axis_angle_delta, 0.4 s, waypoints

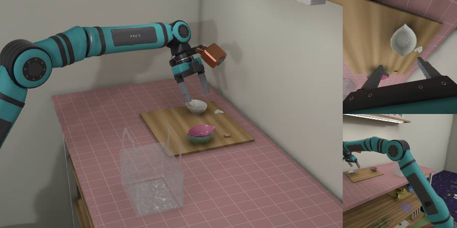R 988 -21 94, 10 -46 -88, 98 22 0, 90. Camera 53 -1253 790, 50 74 -45, 83 -56 0

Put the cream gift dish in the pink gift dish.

position: 1.8 3.0 -0.1; rotation: -0.02 0.00 -1.00 11.6
